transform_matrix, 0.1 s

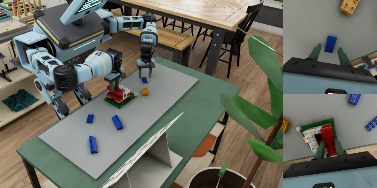R 403 -17 109, 0 0 -100, -3 -100 0, 30. L 408 282 48, 0 0 -100, -70 -72 0, 54. Base. Camera 1175 -880 938, -45 66 -60, 81 59 4
right matrix: 1.000 -0.030 -0.005 0.403 -0.030 -1.000 0.000 -0.017 -0.005 0.000 -1.000 0.109; gripper: 0.030
left matrix: 0.717 -0.697 -0.005 0.408 -0.697 -0.717 0.002 0.282 -0.005 0.002 -1.000 0.048; gripper: 0.054
base: 0.000 0.000 0.000

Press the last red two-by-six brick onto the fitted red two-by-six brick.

right matrix: 0.999 -0.037 -0.001 0.403 -0.037 -0.999 -0.006 -0.017 -0.001 0.006 -1.000 0.101; gripper: 0.000
